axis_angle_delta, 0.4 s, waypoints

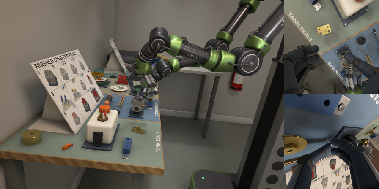R 669 75 30, 37 61 -70, -54 75 37, 0, tips 0 -8 145, 12 7 147, -12 4 146. L 653 260 150, 0 5 -100, 80 -60 -3, 53, tips 0 35 133, 12 -34 134, -12 -34 134. Base. Camera 607 1033 426, 4 -94 -34, -99 -7 9

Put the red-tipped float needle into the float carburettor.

right position: -0.5 -0.3 0.0; thumb: 0.0 0.2 -0.1; index: 0.0 -0.3 -0.1; middle: 0.0 0.0 0.0
left position: 0.0 0.0 0.0; gripper: 5.3; thumb: 0.0 0.0 0.0; index: 0.0 0.0 0.0; middle: 0.0 0.0 0.0
base: 0.0 0.0 0.0
